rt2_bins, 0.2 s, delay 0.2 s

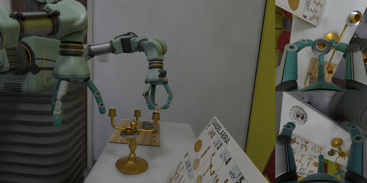R 329 -329 309, 0 0 -100, 0 100 0, 142, tips 0 -82 147, 71 41 147, -71 41 147. L 555 -39 269, 8 -27 -96, -68 -71 15, 52, tips 0 34 146, 29 -17 146, -30 -17 146. Base. Camera 551 -845 464, -9 98 -17, 99 10 4

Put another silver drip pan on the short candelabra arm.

0 128 128 128 128 128 128 0 128 128 128 128 128 128 128 128 128 128 128 127 128 128 128 187 128 128 128 128 128 128 128 128 128 128 128 128
